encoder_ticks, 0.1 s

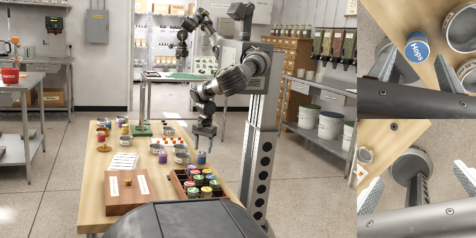R joints 164 55 -146 144 -68 30 -167, 319 -380 383, 0 0 -100, -48 -88 0, 110. L joints 79 53 -112 130 -70 -24 30, 341 326 78, 0 0 -100, 72 -69 0, 60. Torso joints 816. Base. Camera 783 1747 625, -21 -94 -26, -98 20 6
3918,2671,382,3681,1272,2390,152,110,2948,2653,777,3523,1254,1775,2385,60,816,0,0,2048

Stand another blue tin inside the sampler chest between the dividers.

3918,2671,381,3680,1272,2390,151,110,2943,2652,778,3515,1259,1774,2377,60,816,0,0,2048
